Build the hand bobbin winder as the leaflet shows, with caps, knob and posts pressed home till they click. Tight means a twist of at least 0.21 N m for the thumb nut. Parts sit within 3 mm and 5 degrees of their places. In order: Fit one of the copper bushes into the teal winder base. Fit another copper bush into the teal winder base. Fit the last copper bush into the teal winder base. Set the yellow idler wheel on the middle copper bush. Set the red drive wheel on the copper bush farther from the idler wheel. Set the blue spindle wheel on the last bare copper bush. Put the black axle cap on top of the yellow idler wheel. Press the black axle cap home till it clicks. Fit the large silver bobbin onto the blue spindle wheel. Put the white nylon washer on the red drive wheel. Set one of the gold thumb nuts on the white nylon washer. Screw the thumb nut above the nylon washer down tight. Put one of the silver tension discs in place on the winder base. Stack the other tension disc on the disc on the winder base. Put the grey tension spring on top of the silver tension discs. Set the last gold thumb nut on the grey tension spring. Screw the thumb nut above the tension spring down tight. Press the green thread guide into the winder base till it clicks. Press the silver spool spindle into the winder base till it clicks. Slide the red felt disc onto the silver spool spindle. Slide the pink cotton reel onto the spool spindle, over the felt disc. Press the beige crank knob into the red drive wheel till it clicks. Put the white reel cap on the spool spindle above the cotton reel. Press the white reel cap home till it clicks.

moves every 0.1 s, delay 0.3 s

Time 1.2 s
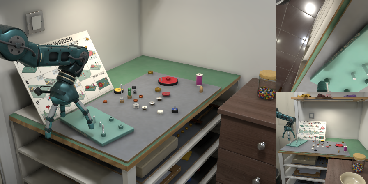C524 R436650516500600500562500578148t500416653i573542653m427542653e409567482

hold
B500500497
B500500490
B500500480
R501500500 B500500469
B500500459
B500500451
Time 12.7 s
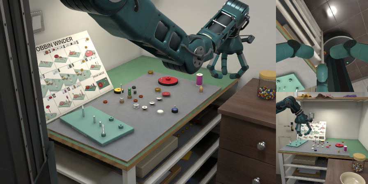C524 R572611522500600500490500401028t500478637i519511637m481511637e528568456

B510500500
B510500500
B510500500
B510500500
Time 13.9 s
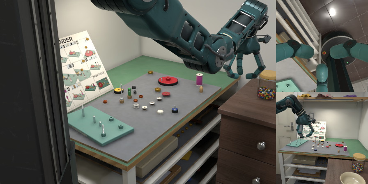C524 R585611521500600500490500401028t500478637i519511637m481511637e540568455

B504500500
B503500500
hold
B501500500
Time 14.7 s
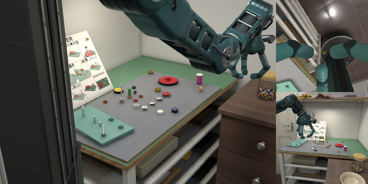C524 R588611521500600500490500401028t500478637i519511637m481511637e543568455

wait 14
B500500498
B500500493
B500500489
B500500488
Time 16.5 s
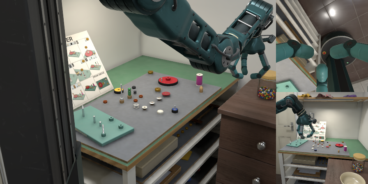C524 R588611521500600500490500401028t500478637i519511637m481511637e543568455

B500500492
hold
hold
hold
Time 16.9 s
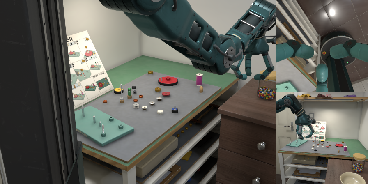C524 R591611517500600500487500401028t500478637i519511637m481511637e545568453

hold
hold
hold
hold
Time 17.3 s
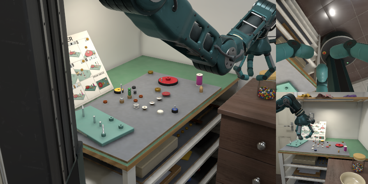C524 R591611517500600500487500401028t500478637i519511637m481511637e545568453

hold
hold
hold
hold
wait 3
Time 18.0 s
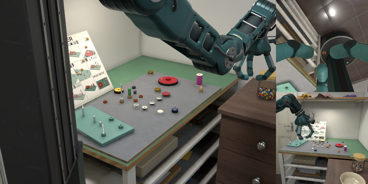C524 R591611517500600500487500401028t500478637i519511637m481511637e545568453

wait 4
B497500500
B486500500
B470500500
B456500499
B449500499
B448500499
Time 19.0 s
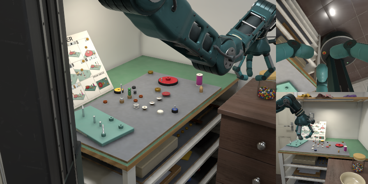C524 R590612517500600500487500401028t500478637i519511637m481511637e542568453

B452500500
B463500500
B479500499
B494500496
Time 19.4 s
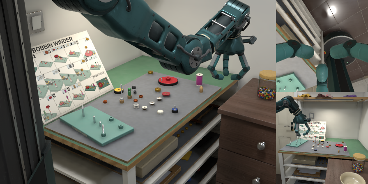C524 R565611519501600500487500401028t500478637i519511637m481511637e517568455

B503500485
B507500469
R502500502 B509500452
R502499501 B510500441
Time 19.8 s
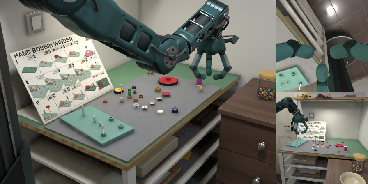C524 R558611519501600500486500401028t500478637i519511637m481511637e512569455

R502499500 B510499434
B510499434
B510499440
B509500451
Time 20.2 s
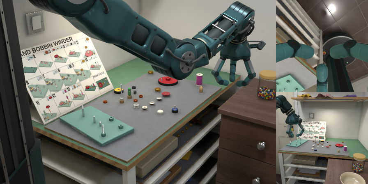C524 R576611503500600500474500403028t500478637i519511637m481511637e521568446

B506500465
B503500481
R499499497 B502500496
B503500507
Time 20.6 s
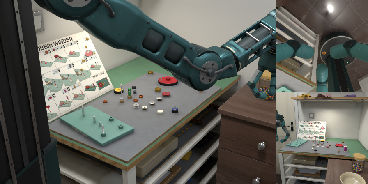C524 R597611474500600500456500410028t500478637i519511637m481511637e532568428

R499500498 B507500513
B511500519
B515500524
R500501502 B518500529
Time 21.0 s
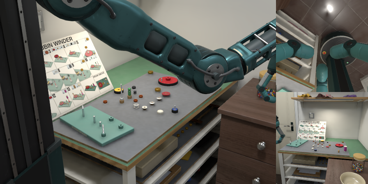C524 R597611473500600500455500411028t500478637i519511637m481511637e533569428

B521501534
B525501540
B528501544
R499500501 B531501548
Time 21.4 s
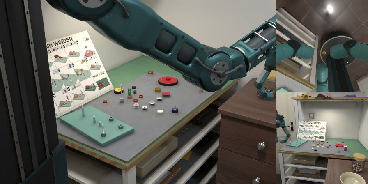C524 R598611480500600500460500408028t500478637i519511637m481511637e536569431

B534502554
B537502559
R499501500 B539502562
B541503565
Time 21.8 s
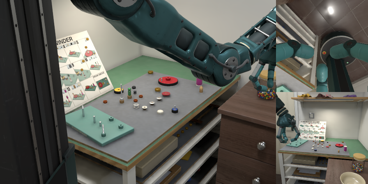C524 R598611494500600500473500404028t500478637i519511637m481511637e543569438

B543503569
B546503571
B548503574
B549504578
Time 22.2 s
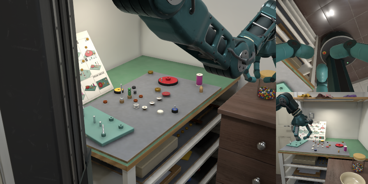C524 R595611515500600500492500400028t500478637i519511637m481511637e551568449

R499500500 B550504581
B552504581
B553504582
B554505584
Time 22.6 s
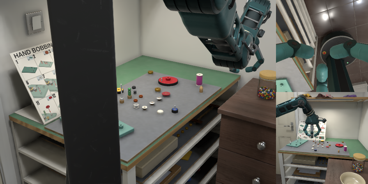C524 R584611541500600500517500402028t500478637i519511637m481511637e559568468

B554505585
B554505584
B553505583
B553505583
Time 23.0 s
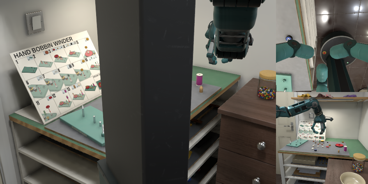C524 R567611563500600500542500409028t500478637i519511637m481511637e562568487

B553505582
B552505581
B551505579
B550504577
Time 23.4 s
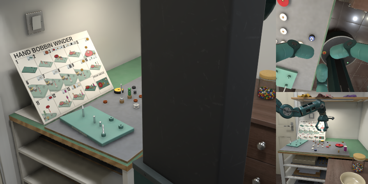C524 R547611579500600500561500421028t500478637i519511637m481511637e560568501

B548504574
B546504573
B545504569
B543504564
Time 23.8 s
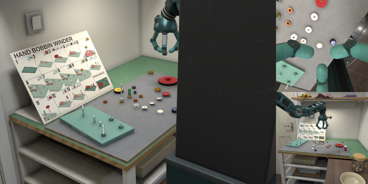C524 R520611591500600500581500441028t500478637i519511637m481511637e553568522

R500500500 B540503560
B537503556
R501500500 B534503551
B532502546
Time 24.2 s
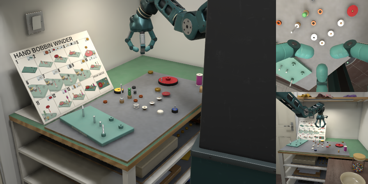C524 R496611595500600500592500460028t500478637i519511637m481511637e544568534

B529502540
B526502536
R500500500 B522501530
B519501524
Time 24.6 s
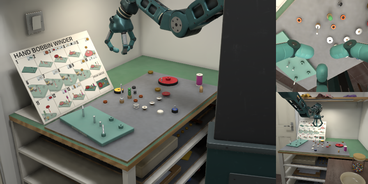C524 R479611595500600500597500476028t500478637i519511637m481511637e536569542

B515501521
R501499499 B512501517
R501499500 B509501512
B505501508
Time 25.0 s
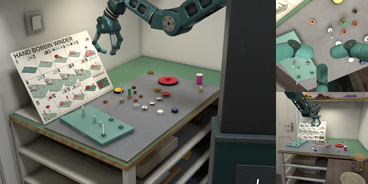C524 R467611594500600500599500486028t500478637i519511637m481511637e531568547

hold
hold
hold
hold
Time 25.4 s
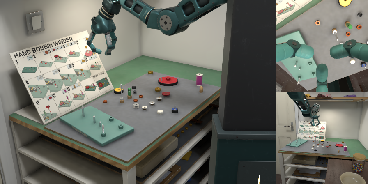C524 R465611594500600500599500489028t500478637i519511637m481511637e529568548

hold
hold
hold
hold
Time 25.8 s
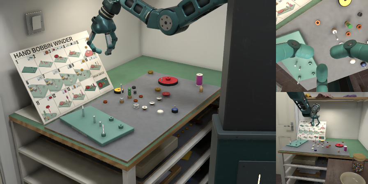C524 R464611593500600500599500489028t500478637i519511637m481511637e529568548

R500498499 B500500500
R498492497500499500500
R496488495
R495497494500499500500
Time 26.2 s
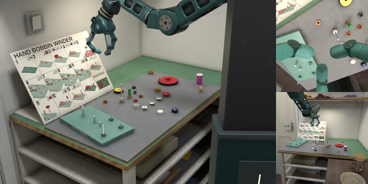C524 R464611593500600500599500489028t500478637i519511637m481511637e529568548

R495509494500498500500
R497510496
R499504498
hold
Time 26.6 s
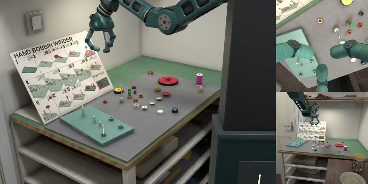C524 R462609591500600500600500490028t500478637i519511637m481511637e528568547

hold
hold
R500503500
R500508500e501509500
R500514500e500516500
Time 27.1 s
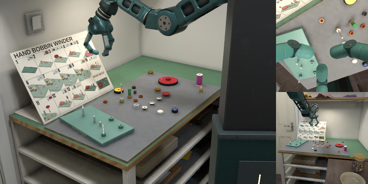C524 R462611590500600500600500492028t500478637i519511637m481511637e528568547

R500518500e500520500
R500521501e501521500
R500527501e501523499
R500528500e501524499
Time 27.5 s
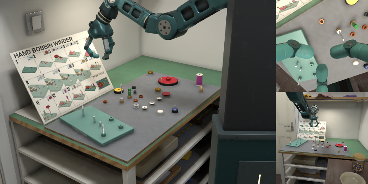C524 R462617590500600500600500491028t500478637i519511637m481511637e528574547

R500523500e501523499
R501522500e501523499
R501522500e501523500
R500522500e501523500
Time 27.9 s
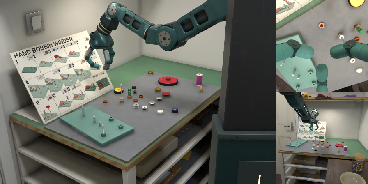C524 R462628591500600500600500492028t500478637i519511637m481511637e528584547

R500521500e500522500
R500521500e500522500
R500521500e500522500
R500522500e500523500
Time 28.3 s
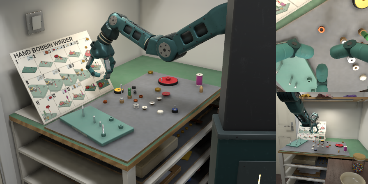C524 R462638591500600500600500491028t500478637i519511637m481511637e528594547

R500523500e501523499
R500522500e501523499
R500522500e500523500
R500522500e501523500
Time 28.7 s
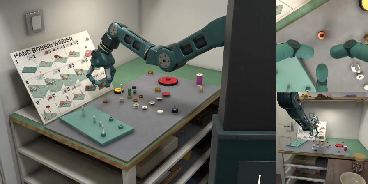C524 R462647591500600500600500491028t500478637i519511637m481511637e528601547

R500521500e501523500
R500518500e500522500
R500512500e500517500
R500506500
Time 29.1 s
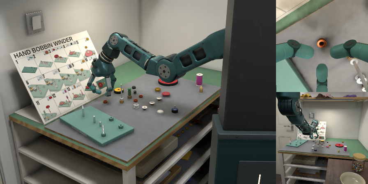C524 R462656591500600500600500492028t500478637i519511637m481511637e528611547

hold
hold
R500502500t500496500i503502500m496502500
R500504500
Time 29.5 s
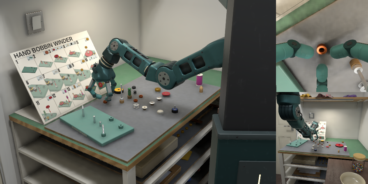C524 R462661591500600500600500491028t500478637i519511637m481511637e528618547

R500506499
R501506499
R501506500
R500506500
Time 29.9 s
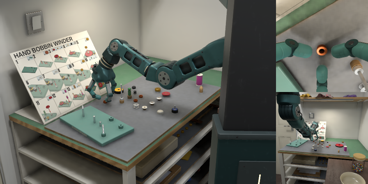C524 R462662591500600500600500491034t500474637i522512637m478513637e528618547

R500506500
R500506500500500501500
R500505500
R500505500
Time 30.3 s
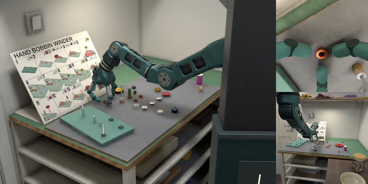C524 R462665590500600500600500491036t500474637i522513637m477513637e528619546

R500506500
R500508500
R500500500i501500500
hold
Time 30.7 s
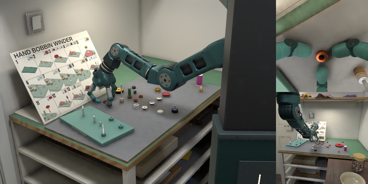C524 R462666590499600500600501491035t500474636i522513636m477513636e529619546

hold
hold
hold
hold
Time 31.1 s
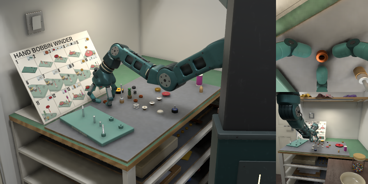C524 R462666591500600500600500491036t500474636i523513636m477513636e529619546

Rt500506500i495497500m505497500
Rt500511500i491495500m510494500
Rt500512500i490494500m510494500
Rt500499499i499499499m501499499
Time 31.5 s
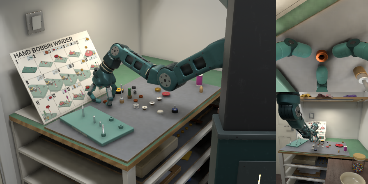C524 R462666590499600500600501491034t500475637i522513636m478513636e529619546

Rt500501499i496498498m503498498
Rt500502498i495497497m504497497
hold
hold
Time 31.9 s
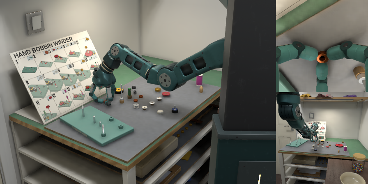C524 R462666590499600500600500491020t500481636i516509636m485509636e529619546

Rm504498498
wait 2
R499491499t500503498
R498480497
R492473487500499500500
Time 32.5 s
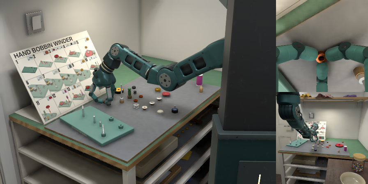C524 R462666590499600500600501491014t500484636i513507635m487507635e529619546

R485473475500498499500t500502499
R480477466500497499500t500501500i498499499m502499499
R479482462500497499500
R480484461500498500500
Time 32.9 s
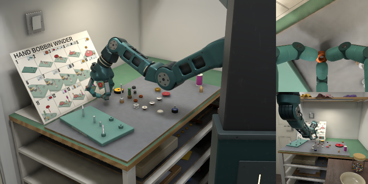C524 R458656585500600500600500493014t500484635i513508635m487507635e526618544

R481484460500498500500
R483485459500498500500t500502499i497499499m503499499
R485485458499498500500
R489493465499498500500
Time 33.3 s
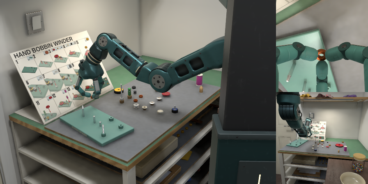C524 R450649568500600500600500497013t500484636i513507635m488507635e520617537

R492503475
R496507486500499500500
hold
hold
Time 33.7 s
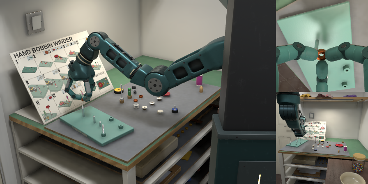C524 R445646553500600500600500499013t500484636i512507636m488507636e516617529

hold
R500500500
R500500500500500501500
R501502500500500503500
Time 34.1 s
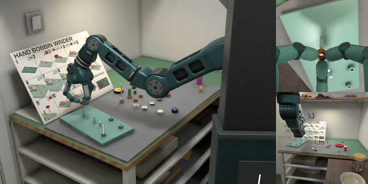C524 R444646552500600500600500500013t500484636i512507636m488507636e516618528

R502504500500500504500
R501504500
R500503500
R500504500
R500505500
